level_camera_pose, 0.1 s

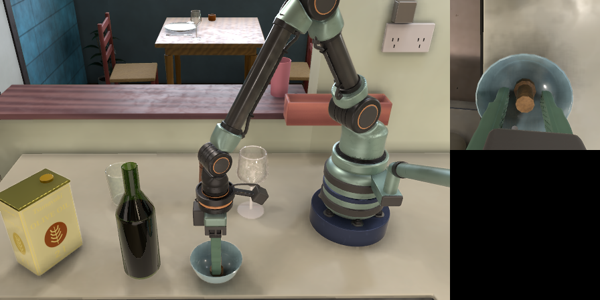R -15 609 610, 0 100 0, -1 0 100, 36. Camera 647, 0 51 86, 100 0 0
R496652402500600500499500600036

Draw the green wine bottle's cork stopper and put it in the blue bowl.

R496649402500600500499500600037
